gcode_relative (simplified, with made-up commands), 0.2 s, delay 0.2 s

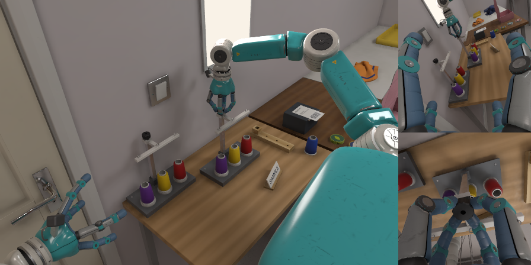R 556 -338 236, 2 0 -100, -92 -40 -2, 19, tips 0 -21 123, 18 0 122, 0 12 121, -13 0 122. L 462 245 325, 5 -99 -11, -94 -9 33, 126, tips 0 73 123, 73 0 123, 0 -73 123, -73 0 123. Base. Camera 5 450 821, 53 -62 -58, -79 -61 -5

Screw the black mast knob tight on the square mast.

T1 G91 G1 X0.1 Y0.3 Z-0.1 A-0.1 B0.1 C2.5 S16.6
T1 M100 (thumb) 0.0 -21.1 11.0
T1 M100 (index) 29.1 2.0 18.1
T1 M100 (middle) -1.0 24.2 15.1
T1 M100 (ring) -26.2 2.0 16.1
